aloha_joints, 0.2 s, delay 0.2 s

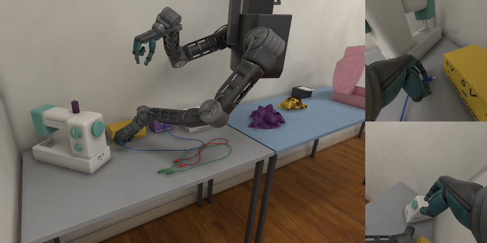R joints 66 0 -54 101 28 -91 41, 519 146 1260, 22 13 -97, 84 48 25, 10, tips 15 29 125, 15 65 125, 6 44 75, -10 41 66. L joints 35 12 -53 66 2 -51 86, 647 53 826, 16 -34 -93, -91 -42 0, 0, tips 18 -35 106, 21 -55 108, 6 -45 63, -10 -43 56. Torso joints 457. Base. Camera 457 1187 1443, -9 -91 -40, -100 10 1
[0.604, 0.213, -0.927, 1.154, 0.038, -0.890, 1.493, 0.00, 0.018, -0.035, 0.106, 0.021, -0.055, 0.108, 0.006, -0.045, 0.063, -0.010, -0.043, 0.056, 1.159, 0.003, -0.935, 1.758, 0.493, -1.593, 0.714, 0.11, 0.015, 0.029, 0.125, 0.015, 0.065, 0.125, 0.006, 0.044, 0.075, -0.010, 0.041, 0.066, 0.457, 0.000, 0.000, 0.000]

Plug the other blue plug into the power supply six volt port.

[0.664, 0.084, -0.931, 1.002, -0.031, -0.957, 1.546, 0.00, 0.022, -0.049, 0.098, 0.021, -0.043, 0.100, 0.006, -0.044, 0.064, -0.010, -0.043, 0.056, 1.159, 0.003, -0.935, 1.758, 0.493, -1.593, 0.714, 0.11, 0.015, 0.029, 0.125, 0.015, 0.065, 0.125, 0.006, 0.044, 0.075, -0.010, 0.041, 0.066, 0.457, 0.000, 0.000, 0.000]
